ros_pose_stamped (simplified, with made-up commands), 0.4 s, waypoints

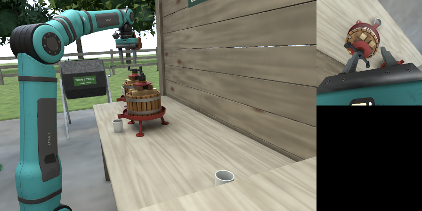R 627 295 393, 0 0 -100, -56 83 0, 64. Camera 2 -716 457, 61 75 -26, 77 -64 -5
pose: {position: {x: 0.6273, y: 0.2946, z: 0.3933}, orientation: {x: 0.291, y: -0.957, z: 0.002, w: 0.001}}
gripper: {position: 0.0644}

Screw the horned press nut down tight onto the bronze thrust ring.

finished: true
